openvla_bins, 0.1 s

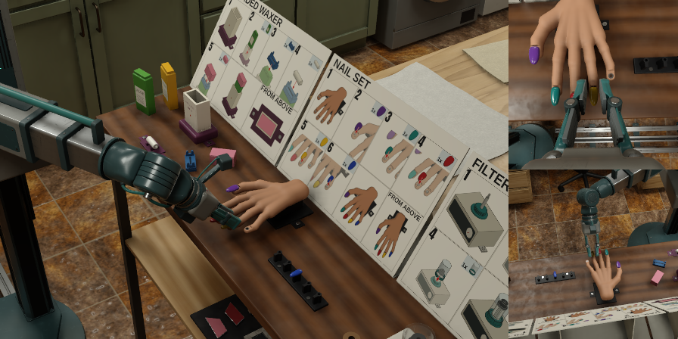R -52 98 1613, 55 38 74, 53 52 -67, 18. Camera 1145, -1 -79 -62

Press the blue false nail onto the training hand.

128 125 126 128 128 128 72
